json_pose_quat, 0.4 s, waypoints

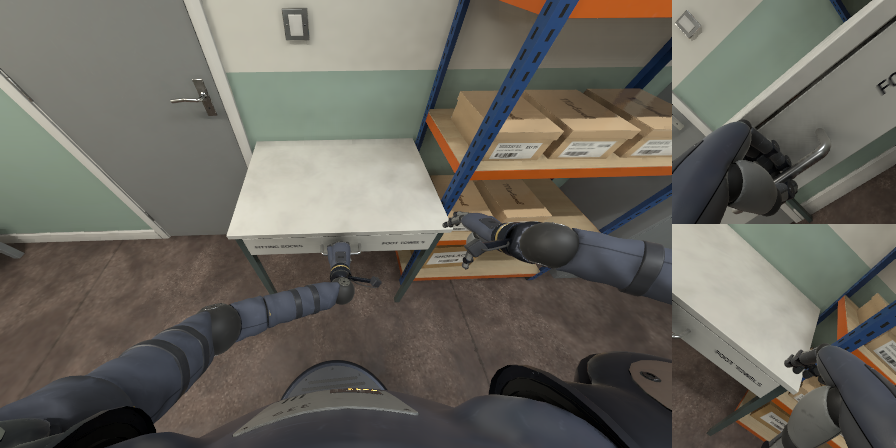R 415 -346 942, 11 1 -99, 99 3 11, 96, tips 15 -12 123, 21 106 124, 4 106 125, -12 107 122, -28 101 104. L 547 -70 713, 51 -3 -86, -86 6 -51, 0, tips 14 -37 124, 21 -51 124, 4 -48 122, -12 -50 121, -28 -57 109. Base. Head -5 52. Camera 126 -7 1431, 61 -5 -79, -9 -100 0
{"right": {"position": [0.415, -0.346, 0.942], "rotation": [0.036, 0.695, 0.717, 0.040], "gripper": 0.096, "thumb": [0.015, -0.012, 0.123], "index": [0.021, 0.106, 0.124], "middle": [0.004, 0.106, 0.125], "ring": [-0.012, 0.107, 0.122], "little": [-0.028, 0.101, 0.104]}, "left": {"position": [0.547, -0.070, 0.713], "rotation": [0.181, -0.658, 0.706, -0.190], "gripper": 0.000, "thumb": [0.014, -0.037, 0.124], "index": [0.021, -0.051, 0.124], "middle": [0.004, -0.048, 0.122], "ring": [-0.012, -0.050, 0.121], "little": [-0.028, -0.057, 0.109]}, "base": [0.000, 0.000, 0.000], "head": [-0.088, 0.907]}

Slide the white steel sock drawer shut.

{"right": {"position": [0.414, -0.346, 0.943], "little": [-0.028, 0.104, 0.102]}, "left": {"position": [0.544, -0.070, 0.715], "rotation": [0.180, -0.663, 0.702, -0.187], "gripper": 0.028, "thumb": [0.015, -0.022, 0.123], "index": [0.021, -0.067, 0.125], "middle": [0.003, -0.067, 0.124], "ring": [-0.012, -0.066, 0.122], "little": [-0.028, -0.069, 0.109]}, "head": [-0.086, 0.907]}
